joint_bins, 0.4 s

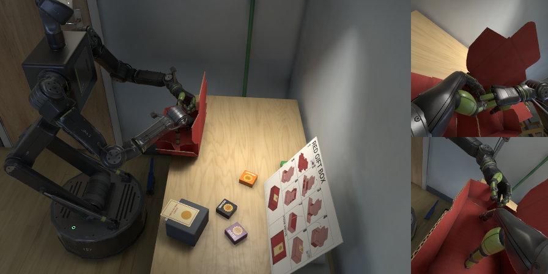R joints 47 21 -49 85 70 -73 -37, 489 -18 795, 0 3 -100, 17 99 3, 96, tips 15 -12 123, 24 106 124, 6 108 125, -10 40 66, -21 39 60. L joints 15 29 -22 93 102 -40 18, 498 74 862, -8 -99 -13, -100 8 5, 12, tips 15 -33 125, 24 -59 126, 6 -60 126, -9 -40 66, -21 -39 59. Torso joints 369. Base. Camera 641 -1244 1888, -2 74 -67, 100 5 2

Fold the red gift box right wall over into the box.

128 128 128 128 128 128 128 254 127 124 126 128 128 128 128 127 128 128 128 128 128 128 128 128 122 132 121 134 125 110 0 129 118 125 127 133 127 128 133 126 127 128 124 129 127 125 128 128 128 128
